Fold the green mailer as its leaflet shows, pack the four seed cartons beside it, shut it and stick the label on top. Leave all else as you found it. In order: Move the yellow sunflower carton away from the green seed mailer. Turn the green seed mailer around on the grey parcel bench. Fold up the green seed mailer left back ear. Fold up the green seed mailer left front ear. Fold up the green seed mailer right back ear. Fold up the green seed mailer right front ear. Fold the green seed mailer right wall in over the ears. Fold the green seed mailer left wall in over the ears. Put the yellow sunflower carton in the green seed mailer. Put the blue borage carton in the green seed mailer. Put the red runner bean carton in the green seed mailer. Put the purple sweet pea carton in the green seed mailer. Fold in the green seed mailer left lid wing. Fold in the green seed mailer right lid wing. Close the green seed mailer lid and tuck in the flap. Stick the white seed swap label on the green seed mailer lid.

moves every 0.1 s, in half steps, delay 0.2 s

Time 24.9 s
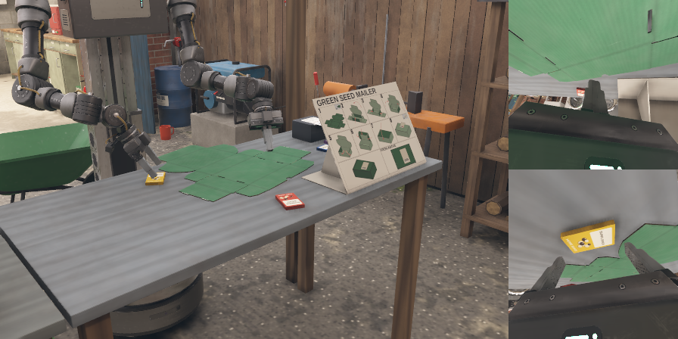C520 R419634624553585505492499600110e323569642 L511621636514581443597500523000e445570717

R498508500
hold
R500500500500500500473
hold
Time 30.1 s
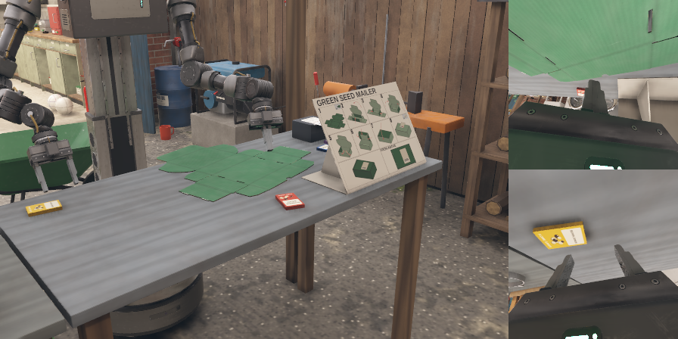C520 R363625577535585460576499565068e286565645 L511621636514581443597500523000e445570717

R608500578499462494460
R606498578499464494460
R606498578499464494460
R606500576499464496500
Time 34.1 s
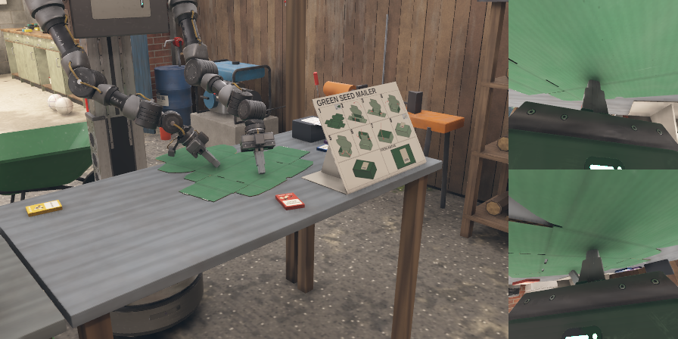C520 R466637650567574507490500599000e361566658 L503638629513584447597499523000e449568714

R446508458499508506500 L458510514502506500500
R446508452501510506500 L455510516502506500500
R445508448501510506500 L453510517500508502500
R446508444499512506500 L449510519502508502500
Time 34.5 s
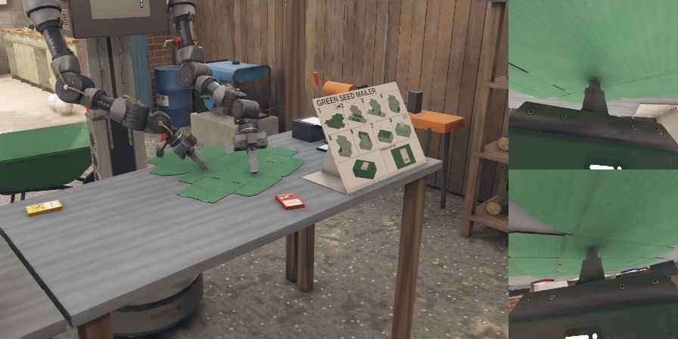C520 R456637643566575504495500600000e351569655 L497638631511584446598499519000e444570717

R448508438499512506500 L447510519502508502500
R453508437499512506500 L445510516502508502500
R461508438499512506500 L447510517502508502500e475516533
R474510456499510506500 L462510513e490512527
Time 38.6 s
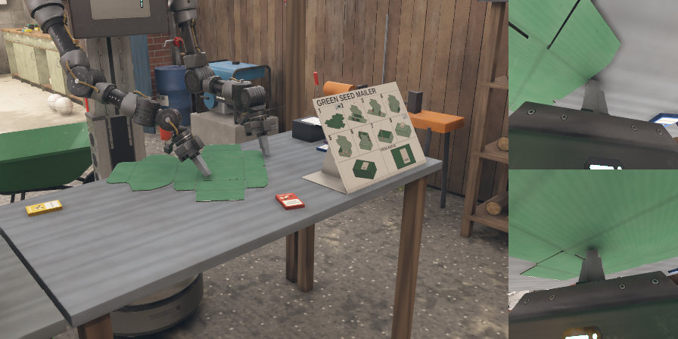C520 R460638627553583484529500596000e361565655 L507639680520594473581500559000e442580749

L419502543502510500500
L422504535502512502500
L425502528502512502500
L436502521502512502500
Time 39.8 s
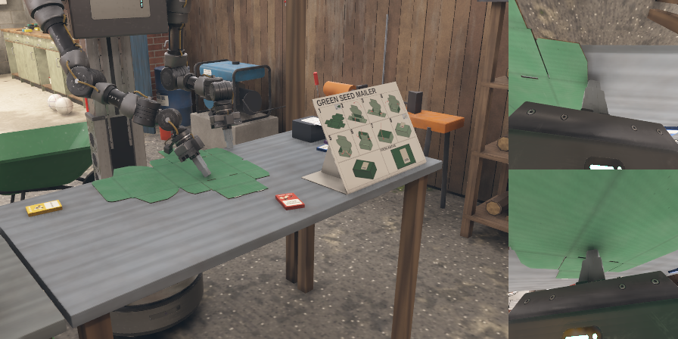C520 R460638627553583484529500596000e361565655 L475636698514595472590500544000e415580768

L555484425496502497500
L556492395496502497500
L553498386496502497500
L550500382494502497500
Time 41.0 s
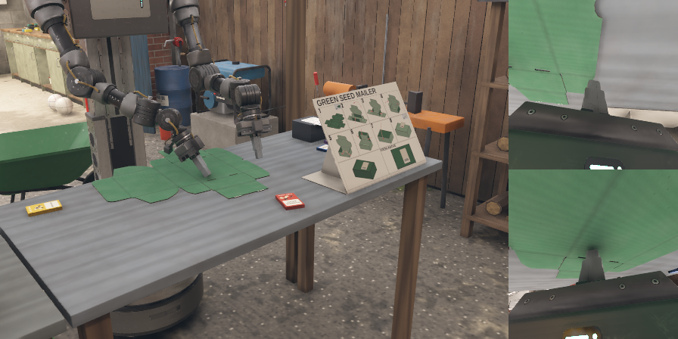C520 R460638627553583484529500596000e361565655 L503631646516592464591500541000e452574730

L528500433
L513500464
L504498484498500500500
hold
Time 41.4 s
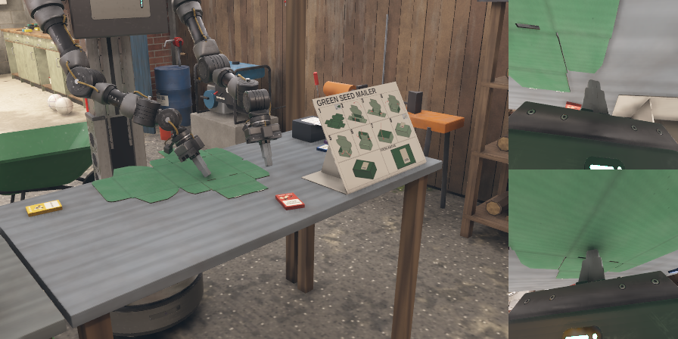C520 R460638627553583484529500596000e361565655 L511631627517590461592500540000e463561712

hold
L502502498
hold
hold
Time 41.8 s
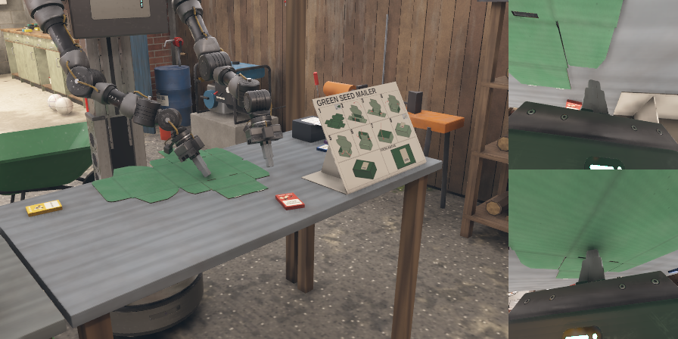C520 R460638627554583484529500596000e361565655 L511631626517590460592500540000e463561712

hold
L494516489498502498500
L487530478496502497500
L486536474496504499500
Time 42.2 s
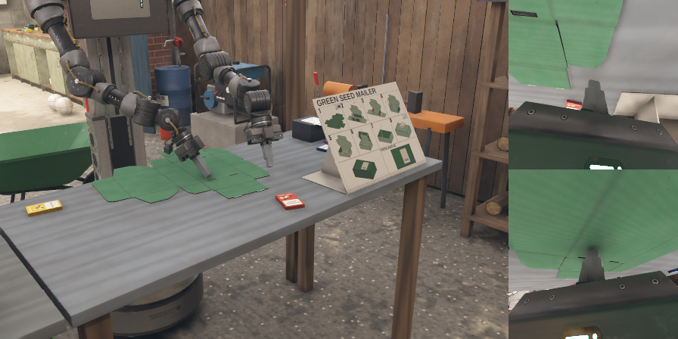C520 R460638627554583484529500596000e361565655 L511631626517590460592500540000e463561712

L489530478
L491520491498502500500
L491512505
L493506523502500500500
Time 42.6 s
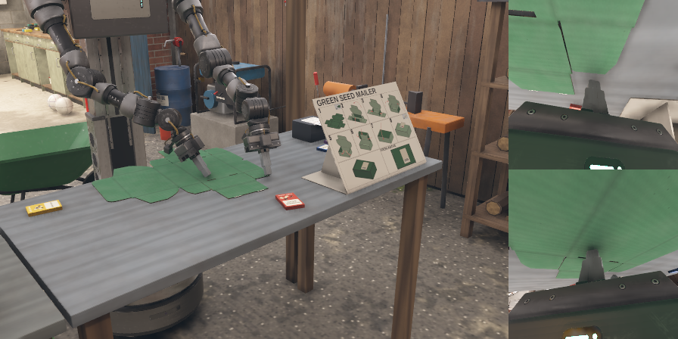C520 R460638627554583484529500596000e361565655 L509637621517589458592500538000e464557706

L495504536506498501500
L497504546508496503500
L496504552509496505500
L493504560511496506500
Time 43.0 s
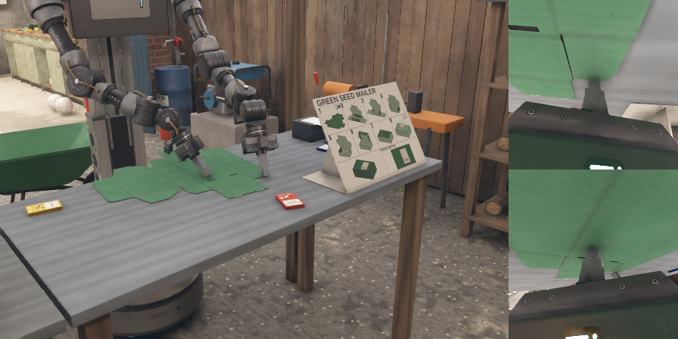C520 R460638627554583484528500596000e361565655 L507638626518590459592500539000e461562712

L488504567513496506500
L481504574511496506500
L474506579510496503500
L464504582506498503500
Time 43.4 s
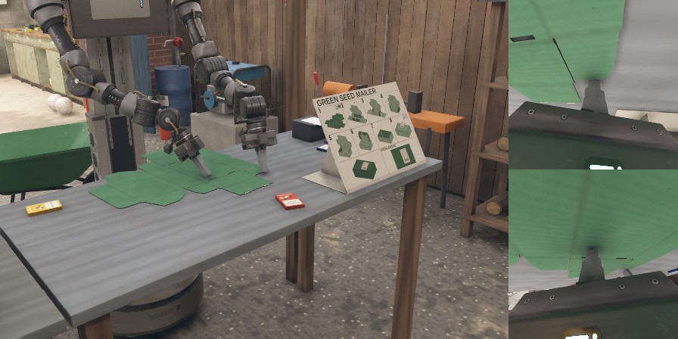C520 R460638627553583484529500596000e361565655 L506638636516592465591500541000e459567719

L456504582
L446504579502502502500
L437502574502504500500
L430502567504506501500
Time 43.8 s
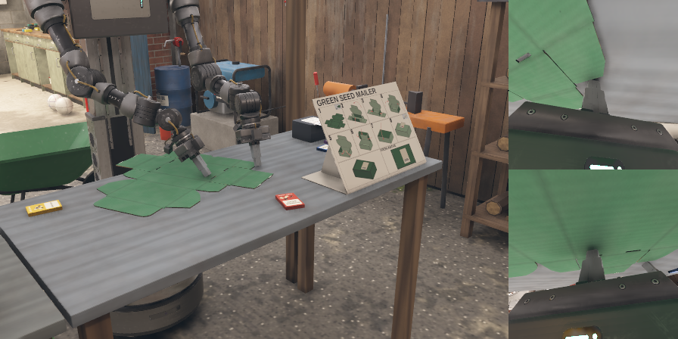C520 R460638627553583484529500596000e361565655 L498639654514594469590500543000e448577737

L423504559504510501500
L420504549502514502500
L417502541502516502500
L421502529500516502500
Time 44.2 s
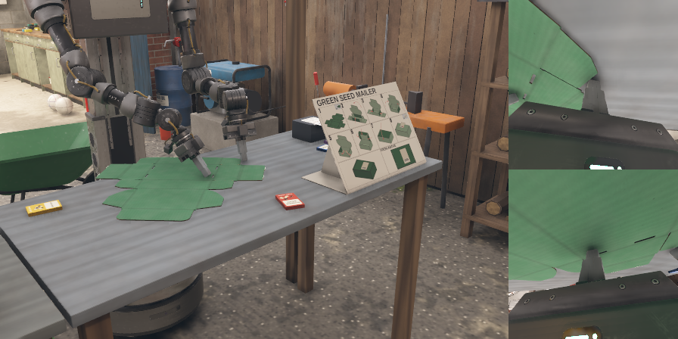C520 R460638627553583484529500596000e361565655 L487639665514594470592499539000e439580748

L424502521500516500500
L431502514500516500500
L440502509502516500500
L451502503502514502500
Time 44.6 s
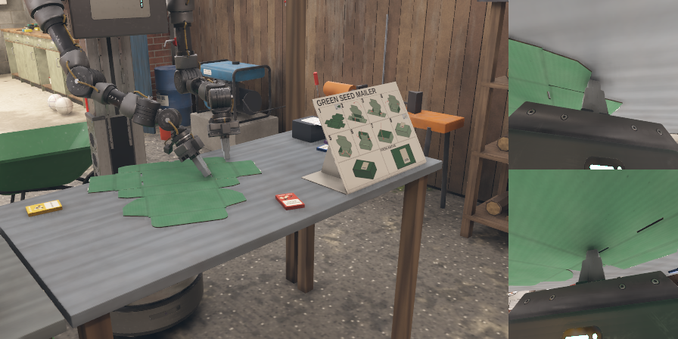C520 R460638627553583484529500596000e361565655 L471639672510595469596500529000e430582757

L461500502502510502500
L485488506500506502500
L508474511
L519464511
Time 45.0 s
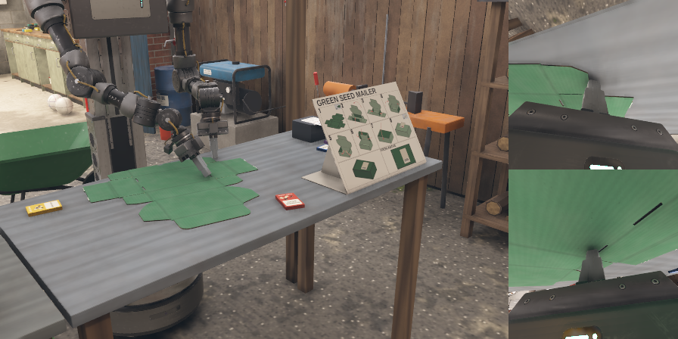C520 R460638627554583484529500596000e361565655 L461639674507595469598500521000e427581762

L513466508
L508478503
hold
hold
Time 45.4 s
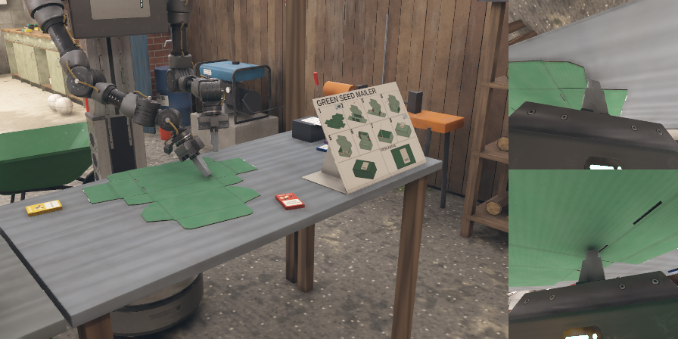C520 R460638627554583484529500596000e361565655 L462633676506595469598500519000e421581759

hold
L500500500
R502494500500500500540 L507498491498498498500
R502476500500500500540 L520496473496496497500
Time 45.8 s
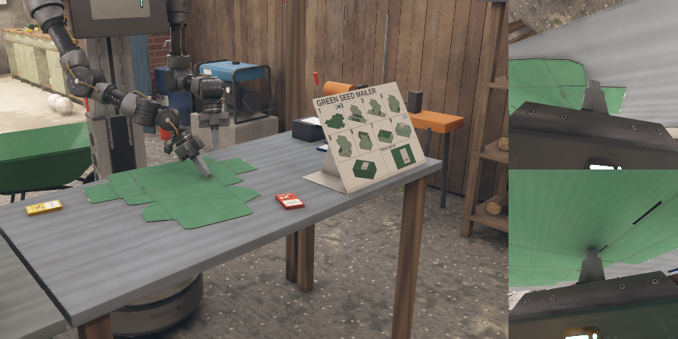C520 R460638627554583484529500596000e361565655 L463631676506595469598500519000e421581758

R490466499500500500540e473508488 L537494451494490497500
R468470497500500500540 L551490431492486497500
R440480493502506502540 L561490416489484494500
R421482490505516505540 L564490404487482494500
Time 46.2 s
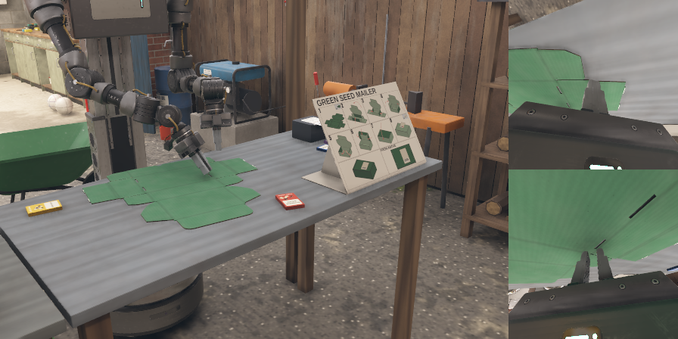C520 R459633627553583484529500596029e356566653 L468631670509594467597499524000e429581754

R413488487510532512529 L565496402487482494500
R411496485514550518500 L561502400487482494500
R412502483517562523500 L557508399489482494500
R414506481519564525500 L550512404489482494500
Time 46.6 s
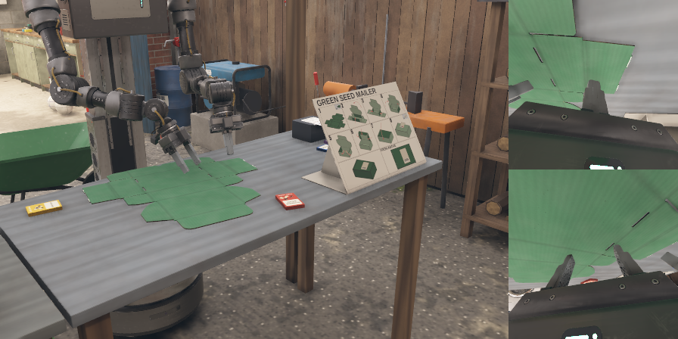C520 R446630625549585482538498592080e346571655 L479629653516591461594498534000e439580745

R414510481519566525500 L543512415489484494500
R418514482519566525500 L532510434490488497500
R435520487515554520500 L520506456494492497500
R462532495508530511500
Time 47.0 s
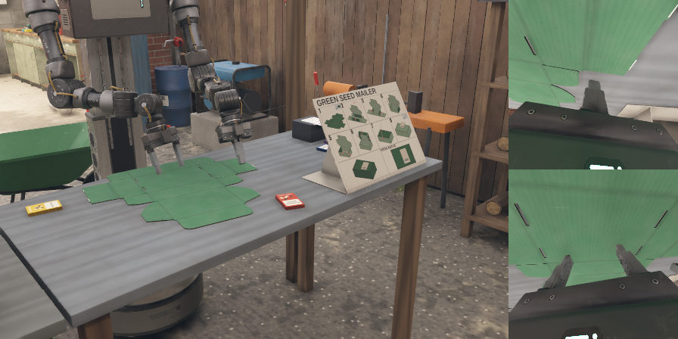C520 R429631622525594477573497568080e342574660 L489632634524587457589498545000e449575730

R482536497
R492528499
R498520500
R500520500
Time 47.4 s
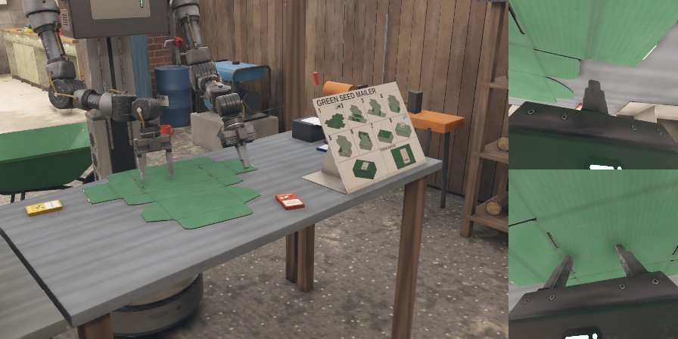C520 R420637620511597479588500548080e342575661 L492633629526586456588498548000e450572725

R500522500
hold
L503504496
hold
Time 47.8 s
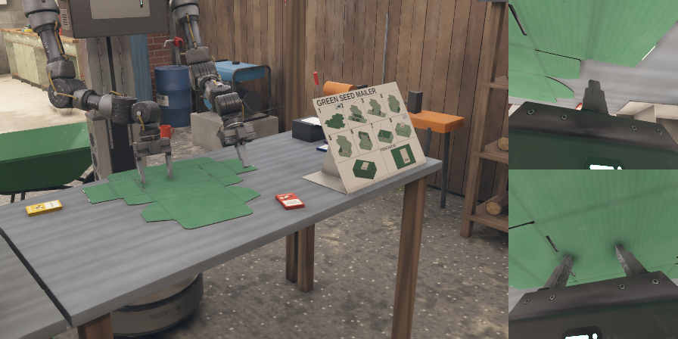C520 R420638620512597478588500548080e342574661 L491632629526586456588498548000e450572725

hold
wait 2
L503504494
L503506492
hold
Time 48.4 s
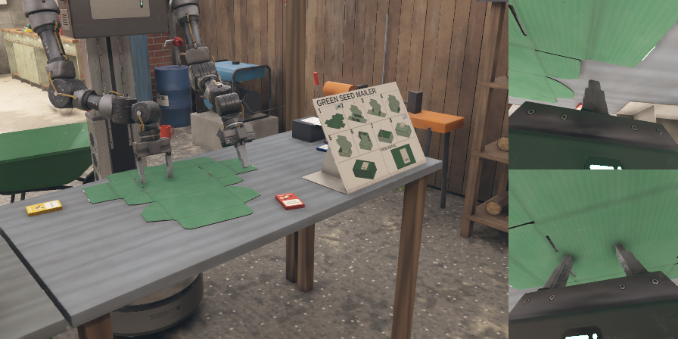C520 R420638620512597479588500548080e342574661 L491632629526586456588498548000e450572725

hold
hold
L502514498
R500522502 L500526498500500502500
L499530496
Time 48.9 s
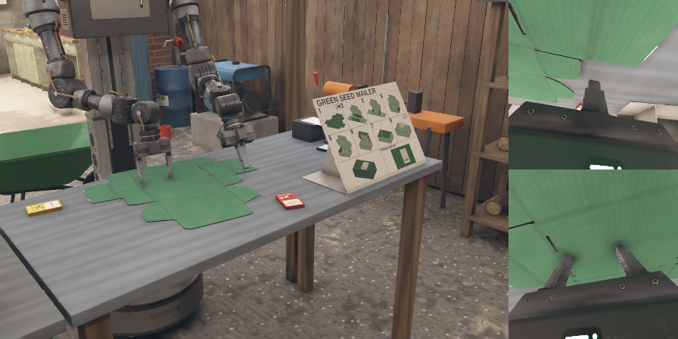C520 R420638620512597479588500548080e342574661 L491633629526586456588498548000e450572724

L497526493
L495520493
L493514493
L489508490
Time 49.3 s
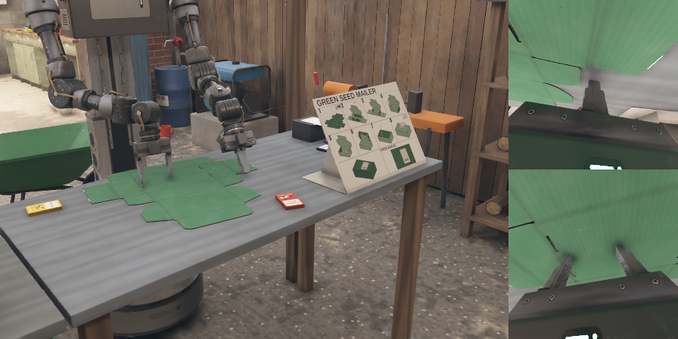C520 R420638620512597478588500548080e342574661 L491637628526586455588499548000e450572723

L485504490
L482504487
L484504488
L487502490
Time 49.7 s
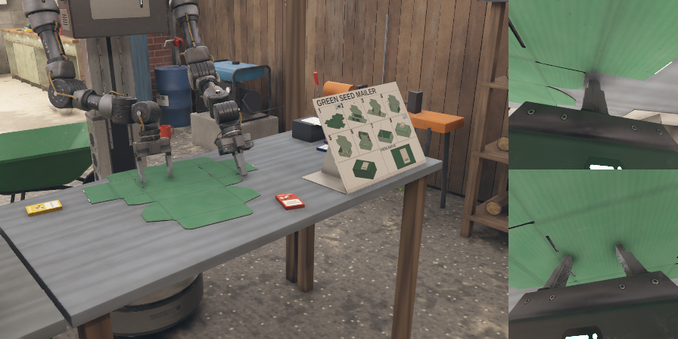C520 R420638620512597478588500548080e342574661 L488638627526586455588499548000e449571721

L491498491
L493488493
L493476493
L487466490497502504500
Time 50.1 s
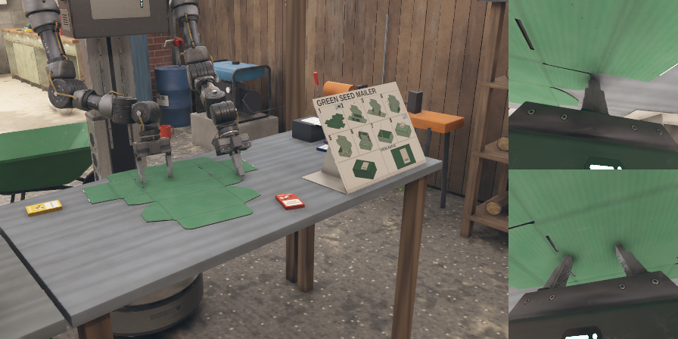C520 R420638620512597478588500548080e342574661 L487638626527586456587498549000e448571721

L482462487
L472458482497500506500
L465460477
L454470471497502506500
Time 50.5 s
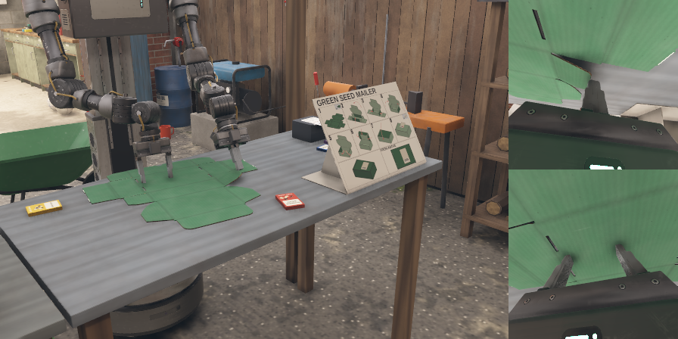C520 R420638620512597478588500548080e342574661 L486632626526586455587499549000e447572722

L444482466
L437498461499502506500
L445506462
L448516466
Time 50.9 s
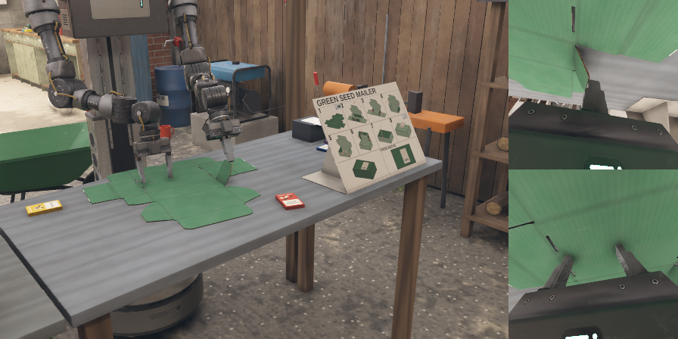C520 R420638620512597478588500548080e342574661 L478624622524586454588502548000e444572721

L448526468
R502522502 L457538474500500502500
L463546476
L476546484
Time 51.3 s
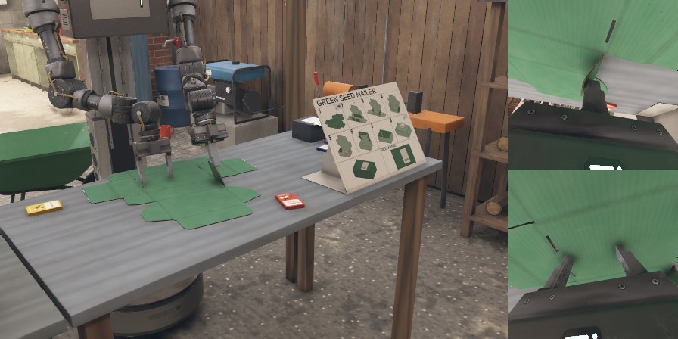C520 R420638620512597478588500548080e342574661 L465627614522586454587503548000e439570714

L483542489
L495528495
R500522502 L498514498
L494498515502500500500
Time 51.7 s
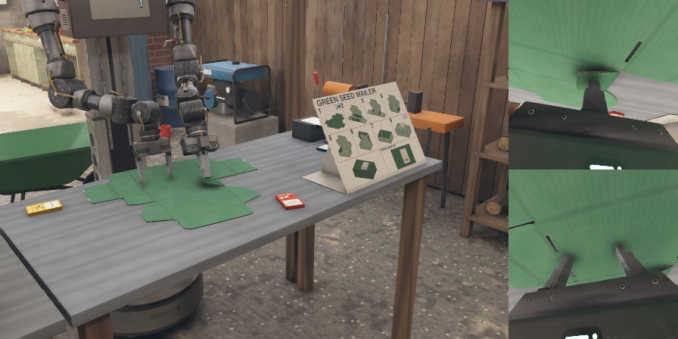C520 R420638620512597478588500548080e342574661 L461635612522586453587504548000e437568711

L486486538506500503500
L480478568512500504500
L481474588514500504500
L495484602515500506500
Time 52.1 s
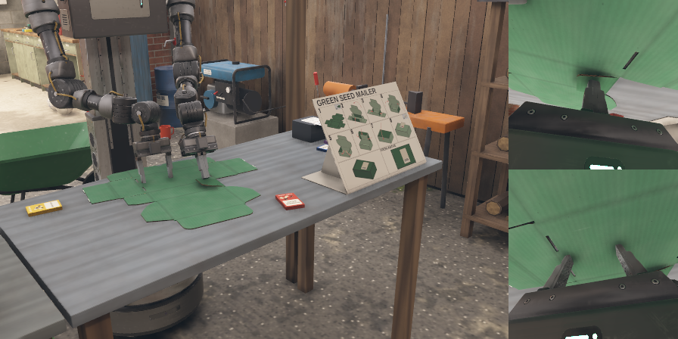C520 R420638620512597479588500548080e342574661 L459635615522586455587503549000e436570714

L512496613517500507500
L528506615517500507500
L532512614515502506500
L536516614516502504500
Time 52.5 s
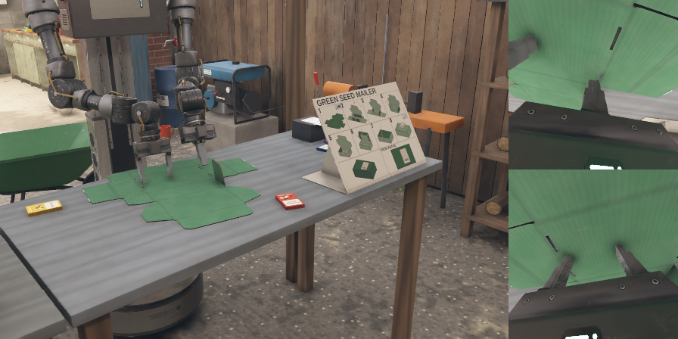C520 R420638620512597478588500548080e342574661 L458631638518592464587502549000e436578735

L536516614518500505500
L535516608518500505500
L531520595515500506500
L519528563510500503500
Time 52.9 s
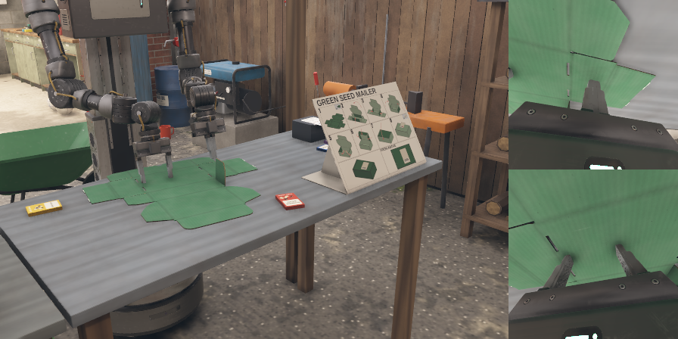C520 R420638620512597478588500548080e342574661 L464633660515595474588500548000e435581750

L506534529
L497530504
L493520495
L489508490
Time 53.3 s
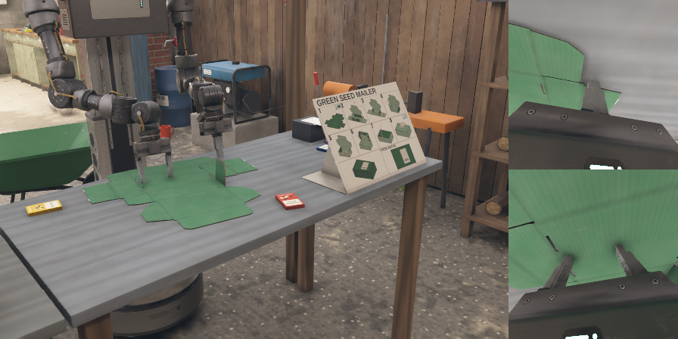C520 R420638620512597478588500548080e342574661 L467637672513597479588499548000e432581755

L486504488
L480504485
L480504485
L488502488
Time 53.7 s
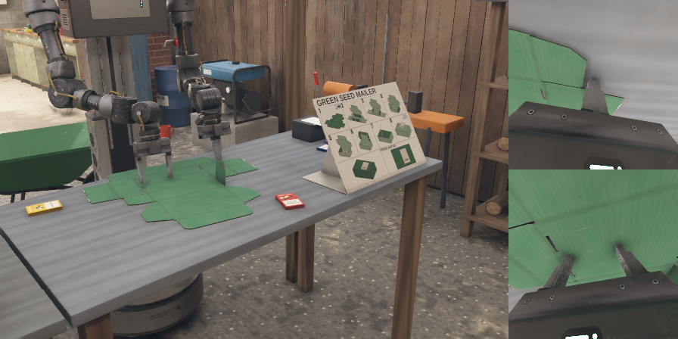C520 R420638620512597478588500548080e342574661 L465639671513597479588498548000e432581755

L491498491
L493488491500500502500
L493476491
L488464488497500504500
